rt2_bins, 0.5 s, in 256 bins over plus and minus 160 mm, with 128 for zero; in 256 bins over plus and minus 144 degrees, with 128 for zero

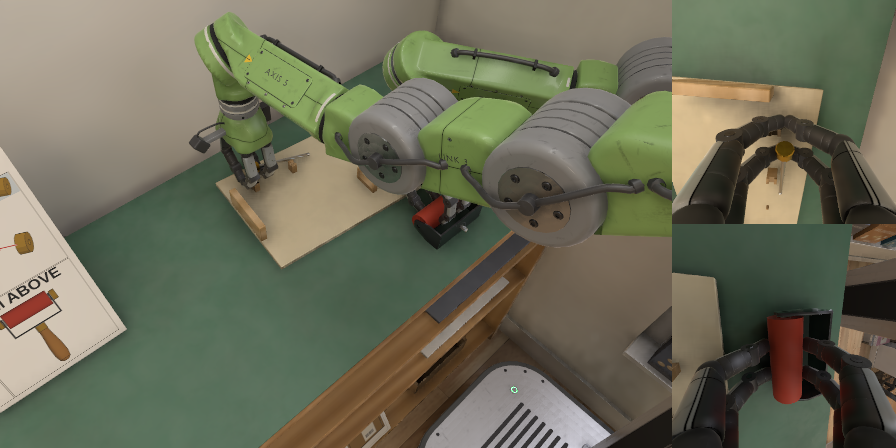R 408 40 25, -37 -1 -93, -93 3 37, 31, tips 18 -21 145, 18 26 147, -18 27 147, -18 -21 145. L 668 238 35, 0 0 -100, 100 -5 0, 0, tips 18 6 144, 18 -6 144, -18 -4 143, -18 5 143. Base. Camera 118 552 712, 44 -41 -80, -67 -74 1

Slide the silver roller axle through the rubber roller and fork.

0 128 128 128 128 128 128 223 128 128 128 128 128 128 128 128 128 128 128 128 128 128 128 128 128 128 255 128 121 124 128 138 123 128 138 122 128 118 122 128 128 128
